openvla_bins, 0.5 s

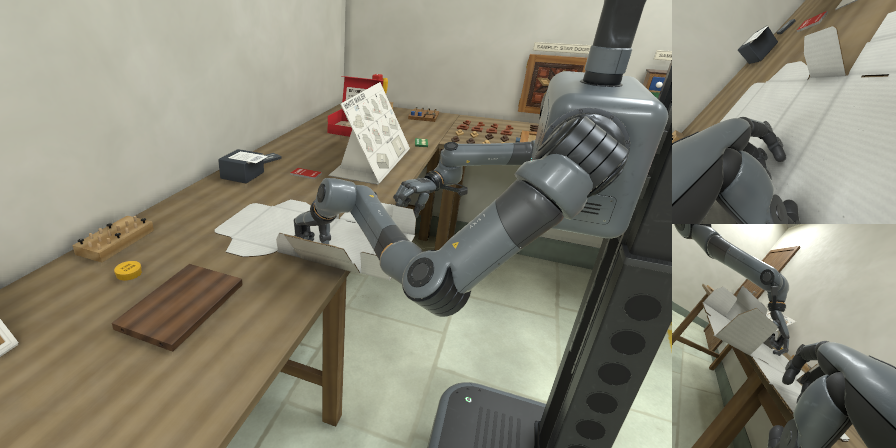R 204 -33 1372, -52 85 10, -66 -33 -67, 30, tips 17 14 108, 27 78 109, 6 44 75, -13 40 67. L -57 60 1185, -2 88 48, 63 38 -68, 27, tips 17 -16 108, 27 -76 109, 6 -44 75, -13 -40 67. Base. Camera 1395, 2 -88 -47

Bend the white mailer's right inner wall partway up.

100 120 130 128 128 127 80 128 128 128 128 128 128 128 128 128 128 128 128 128 128 127 123 129 126 90 128 128 128 128 127 127 128 128 128 128 128 128 128 128 128
